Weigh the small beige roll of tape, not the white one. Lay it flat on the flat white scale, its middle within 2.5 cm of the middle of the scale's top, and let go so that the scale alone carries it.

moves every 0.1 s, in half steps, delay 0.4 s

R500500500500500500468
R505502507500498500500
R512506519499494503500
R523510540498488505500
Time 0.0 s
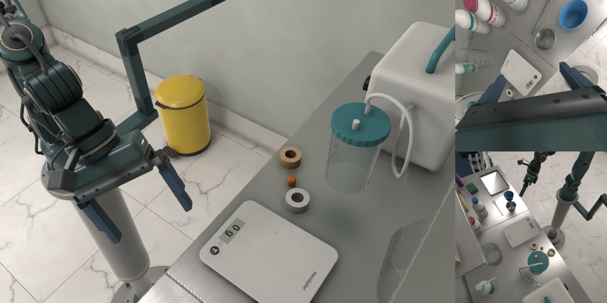C547 R466621330540586469409535480110

R537516563496480506500
R549520581494474507500
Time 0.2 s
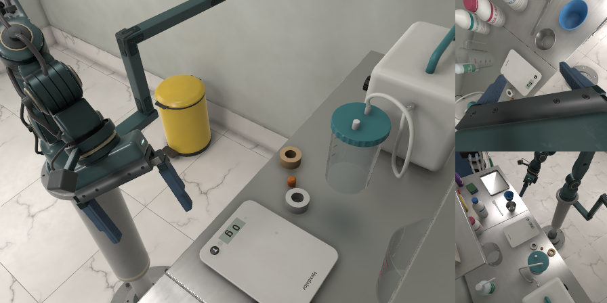C547 R466621330540586469409535480110

R557524591493470509500
R559526595491470510500
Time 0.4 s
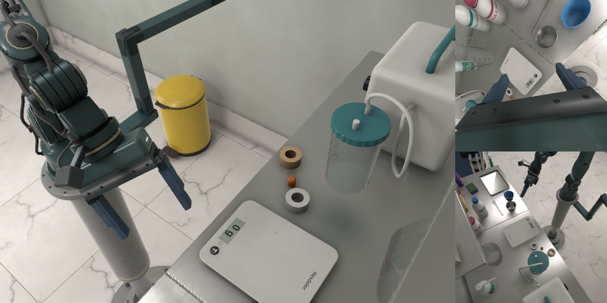C547 R468622332540587470409534478085

R559528595491468510500
R559528595490468508500
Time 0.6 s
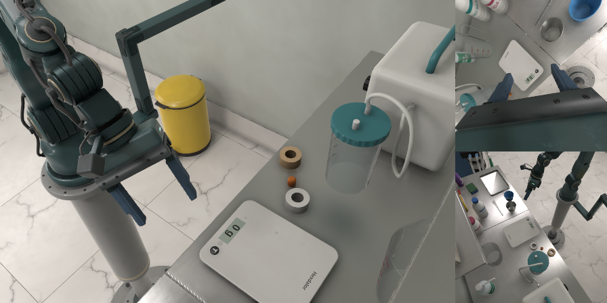C547 R472624339540587471410532470078

R562526596492468508500
R561528594492468506500
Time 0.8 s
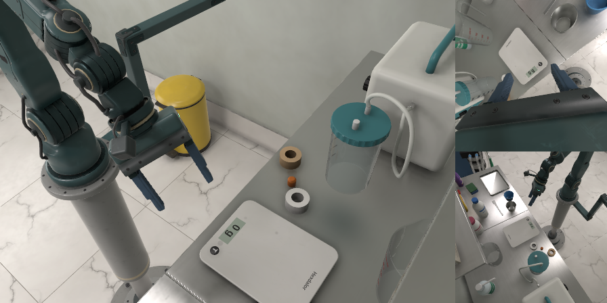C547 R478626348540588473413528460078

R561530594490466506500
R560532592490466506500
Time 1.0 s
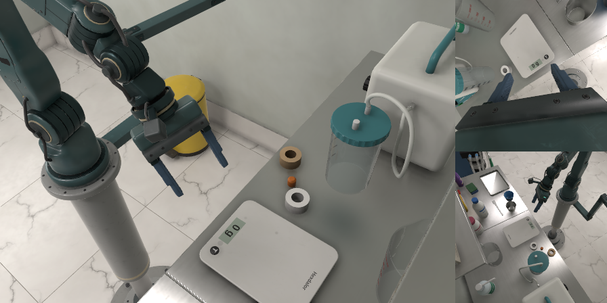C547 R484629358540588474417523450078

R562534591490466506500
R562538587489468505500
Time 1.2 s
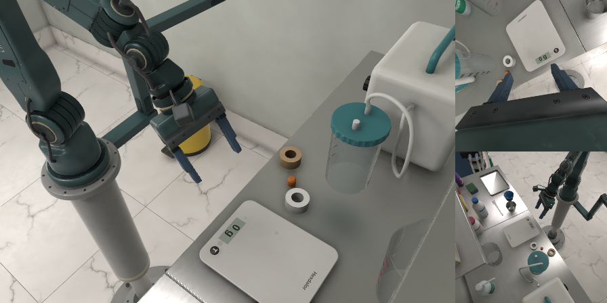C547 R490632367540588476422519440078

R562542587488468503500
R564548580490470502500
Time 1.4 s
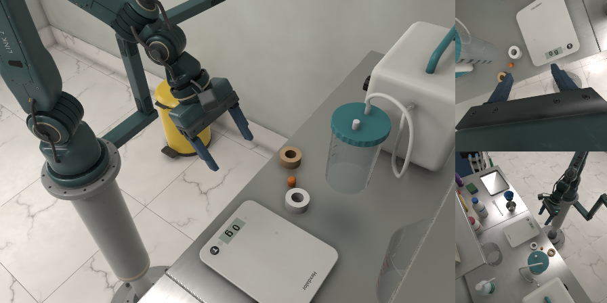C547 R496635377541588477429515431078

R564554575490470502500
R558558560492474501500
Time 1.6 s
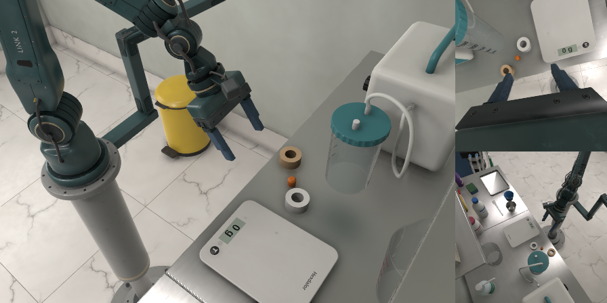C547 R503639386541589479438510422078

R548558543494480500500
R533550523496488500500
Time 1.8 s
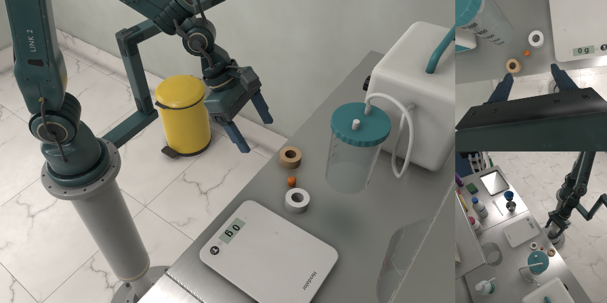C547 R509643395543588479446506416078

R522536510497494499500
R510520502500496500500
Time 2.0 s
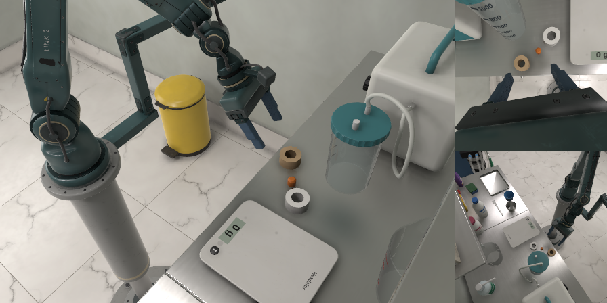C547 R515649402544588481455503411078

hold
R501502497500500500500
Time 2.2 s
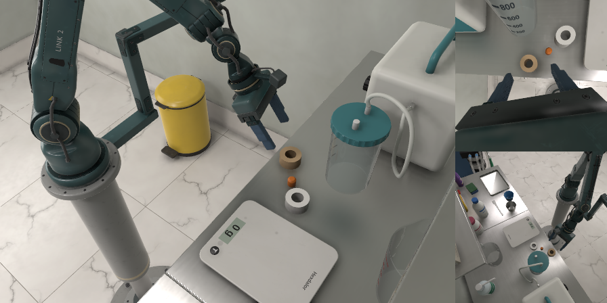C547 R520655405545587481461500408078

R500500500
R500500500
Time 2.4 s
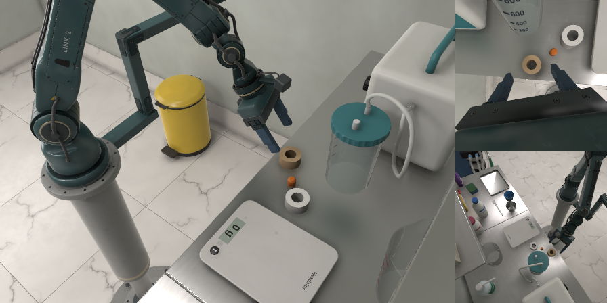C547 R522658406545587481462500407078

R500502500
R504510498
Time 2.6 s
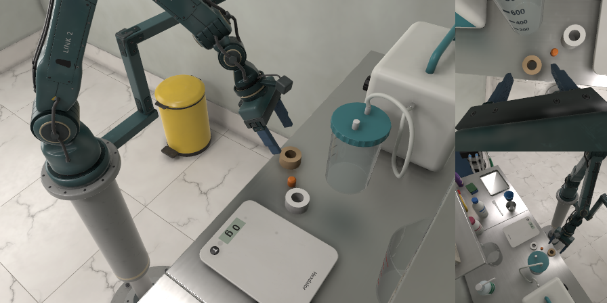C547 R522658406545587482463500407078

R509522496
R517540493
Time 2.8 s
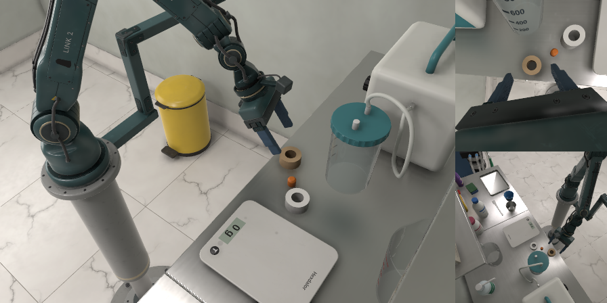C547 R522658406545587482463500407078

R518550490
R517548493
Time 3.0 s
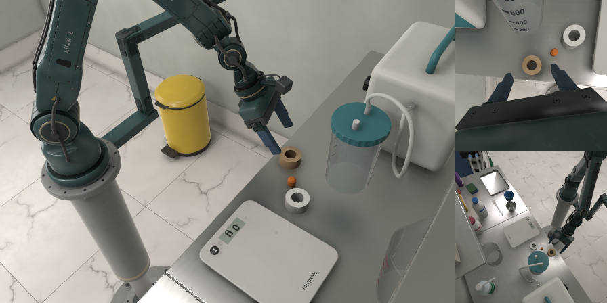C547 R522659406545587482463500407078

R513538495
R511528495
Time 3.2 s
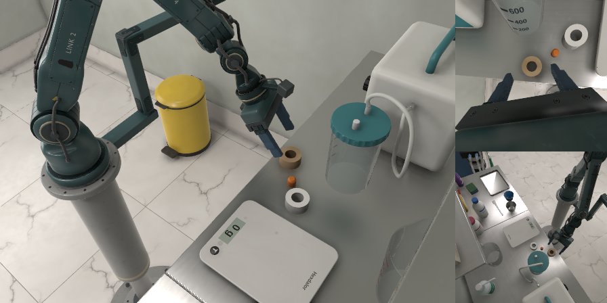C547 R523661406545587482463500407078

R507518497
hold
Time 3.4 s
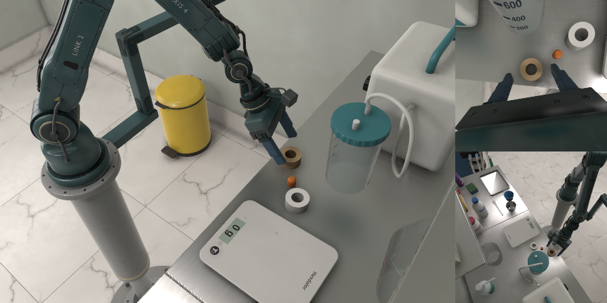C547 R525667405545587482463500407078

hold
R500500500502500499462
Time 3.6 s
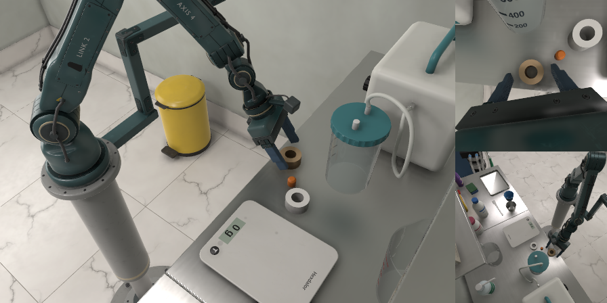C547 R526670404545587482463500407078

hold
R500500500500500500500
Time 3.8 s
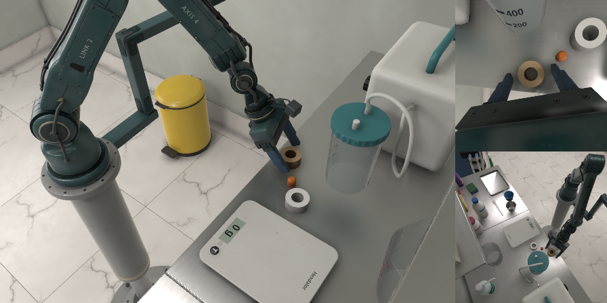C547 R527672404545587482463500407078

hold
hold
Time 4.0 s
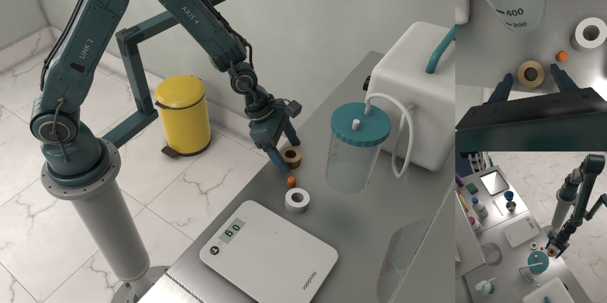C547 R527672404545587482463500407078

hold
hold
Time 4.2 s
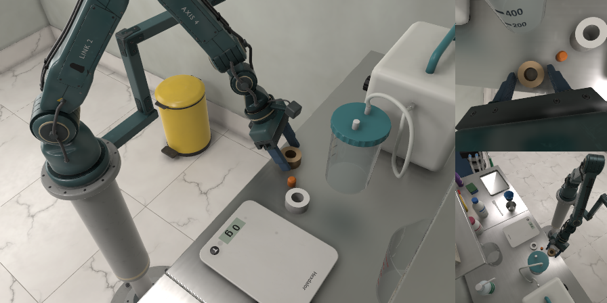C547 R527672404545587482463501407053

hold
R497488499500500500490
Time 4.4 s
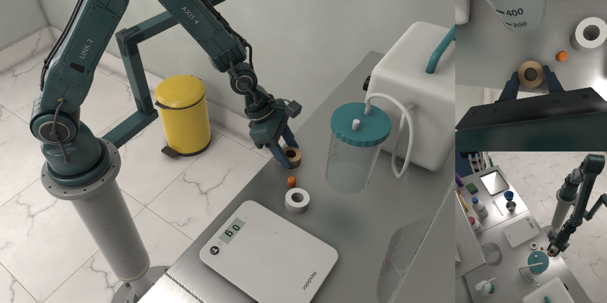C547 R527672404545587482463500407047

R492476497
R486458488500502500500
R478446474500504500500
R474436448500508500500
